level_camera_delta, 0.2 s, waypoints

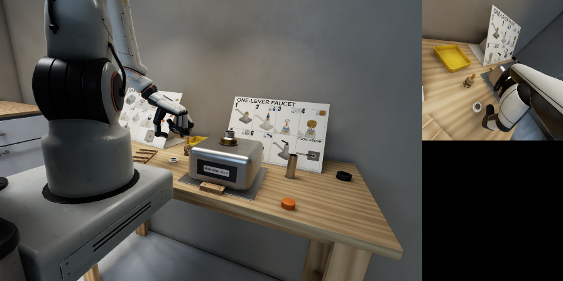R -140 255 839, 5 100 -1, 99 -4 12, 27, tips 24 32 155, 23 100 156, 9 61 105, -14 57 93, -30 55 85. Base. Camera 1181, 1 29 96, 100 -5 0

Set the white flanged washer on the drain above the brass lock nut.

R498506501501501501501t500500501i500500500m500500500r500500500l500500499 B500500500
